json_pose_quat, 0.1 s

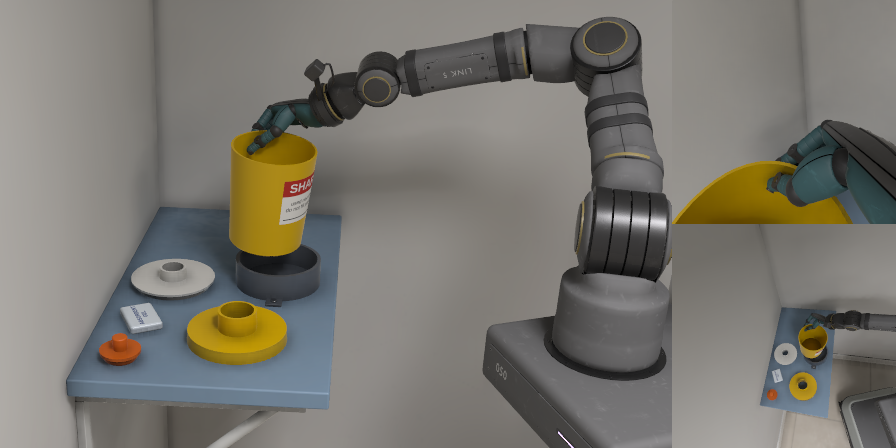R 402 -443 201, 77 15 -62, 14 -99 -6, 0, tips 12 34 104, 18 40 105, 4 45 105. Base. Camera 748 865 652, -32 -86 -39, -94 33 4
{"arm": {"position": [0.402, -0.443, 0.201], "rotation": [0.059, -0.899, -0.050, -0.431], "gripper": 0.000, "thumb": [0.012, 0.034, 0.104], "index": [0.018, 0.040, 0.105], "middle": [0.004, 0.045, 0.105]}, "base": [0.000, 0.000, 0.000]}

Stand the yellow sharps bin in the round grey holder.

{"arm": {"position": [0.404, -0.437, 0.196], "rotation": [0.097, -0.892, -0.119, -0.426], "thumb": [0.024, 0.078, 0.067], "index": [0.013, 0.008, 0.081], "middle": [0.005, 0.024, 0.091]}}
